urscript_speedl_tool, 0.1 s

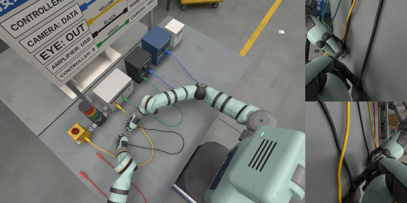R -115 819 203, -54 82 19, -34 0 -94, 6, tips 14 25 90, 15 51 92, 6 37 60. L -160 820 105, -56 82 13, -23 0 -97, 6, tips 14 -25 90, 15 -51 91, 6 -36 61. Base. Camera 821, 2 92 38, 100 -2 0

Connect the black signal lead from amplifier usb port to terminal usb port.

speedl(in_tool([-0.020, 0.000, -0.014, 0.00, 0.00, 0.00]), a=5) # right
rq_move(255) # right
set_thumb([0.000, 0.000, 0.000]) # right
set_index([0.000, 0.000, 0.000]) # right
set_middle([0.000, 0.001, -0.011]) # right
speedl(in_tool([-0.016, -0.002, -0.015, 0.00, 0.00, 0.00]), a=5) # left
rq_move(255) # left
set_thumb([0.000, 0.000, 0.000]) # left
set_index([0.000, 0.010, -0.002]) # left
set_middle([0.000, 0.000, -0.013]) # left
set_base([0.000, 0.000, 0.00])
